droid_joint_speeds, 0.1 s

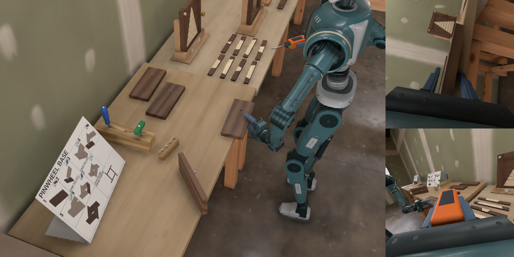R joints -56 7 29 126 -55 65 -105, 221 -231 997, 70 71 0, 71 -70 1, 42. L joints 32 51 -117 82 -100 -75 -111, 346 235 810, 85 -53 0, -1 -1 -100, 45. Torso joints 495. Base. Camera 30 1702 2240, 27 -65 -71, -93 -36 -2

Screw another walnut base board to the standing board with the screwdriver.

[0.00, 0.00, 0.00, 0.00, 0.00, 0.00, 0.00, 0.71, 0.00, 0.00, 0.00, 0.00, 0.00, 0.00, 0.00, 0.60, 0.000, 0.000, 0.000, 0.00]
